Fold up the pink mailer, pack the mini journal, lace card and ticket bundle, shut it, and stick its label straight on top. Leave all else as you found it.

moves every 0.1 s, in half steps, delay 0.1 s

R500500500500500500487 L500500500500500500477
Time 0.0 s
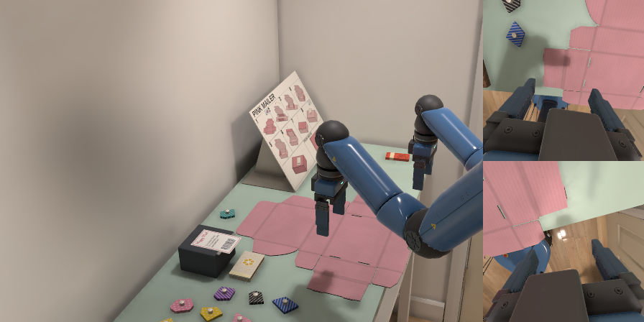C527 R625720633500600500549500587094e654678561 L546701554500600500549500587094e584666487

R479500479500496500500 L495512470501496502500
R445500448500492500473 L487530427504492507460
R422500427499490498500 L480542397505490511460
R416498423499488498460 L479544387505488511460
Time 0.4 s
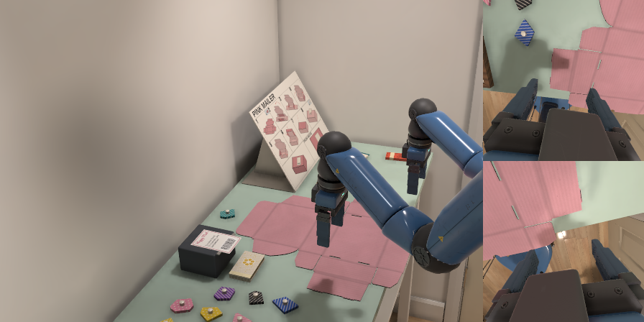C527 R617721626500600500546500589090e653679558 L544706543496600502546500589079e587670481

R418500422500488500500 L480544389505488509460
R420502426498488501472 L481544393503490510460
R420502428498488499500 L481544395503490512460
R420502428498488501486 L481544395503488512472
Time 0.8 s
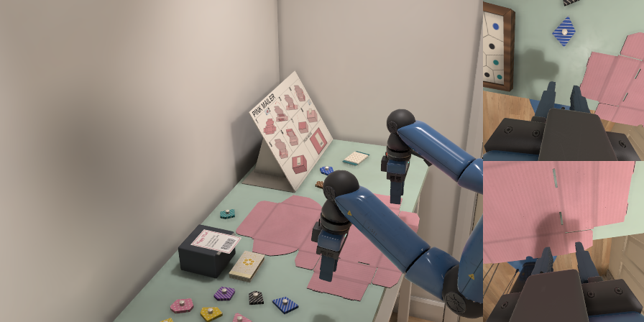C527 R598721609502600500537500593040e650680552 L539716518488599505538500593021e595679461

R420502426498490501500 L487530422502490508500
R418500426500490500486 L494512466
R418500426500488500500
R418502428498488499487
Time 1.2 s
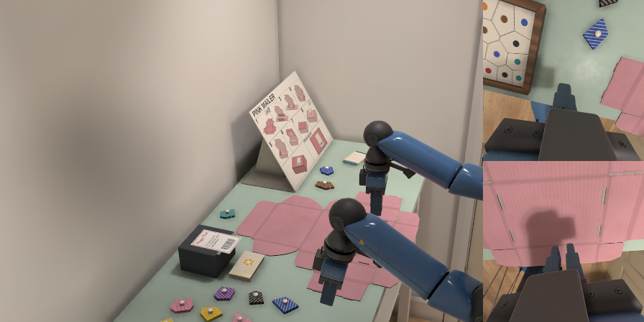C527 R583721594502600500530499595013e645679550 L537721505484598506533499594000e604682449

R418502428498488499500
R418500426498488501500
R442500444498492501500
R476498476
